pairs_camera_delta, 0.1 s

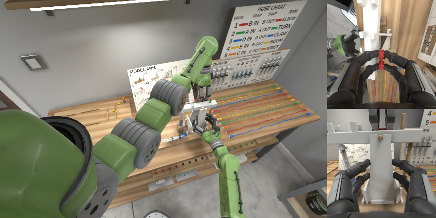R 204 52 790, -28 -72 63, 96 -22 18, 44, tips 19 -31 145, 18 30 145, -18 35 146, -18 -35 147. L 190 -55 762, 4 79 62, -25 -59 77, 6, tips 18 11 145, 18 -11 145, -18 -11 146, -18 11 145. Base. Head 29 49. Camera 773, 0 -66 -75

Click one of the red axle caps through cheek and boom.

R: position x=+0 y=+0 z=+1 rotation rx=-0.1 ry=+0.0 rz=+0.0 grip=-15 thumb thumb_x=+0 thumb_y=+11 thumb_z=-3 index index_x=+0 index_y=-18 index_z=-5 middle middle_x=+0 middle_y=-23 middle_z=-6 ring ring_x=+0 ring_y=+23 ring_z=-6 | L: position x=-4 y=+0 z=+4 rotation rx=+3.0 ry=-1.1 rz=+0.3 grip=-6 thumb thumb_x=+0 thumb_y=-27 thumb_z=-16 index index_x=+0 index_y=+40 index_z=-28 middle middle_x=+0 middle_y=+39 middle_z=-28 ring ring_x=+0 ring_y=-39 ring_z=-26 | base forward=+0 left=+0 turn_left=+0.0 | head pan=+0.1 tilt=+0.0
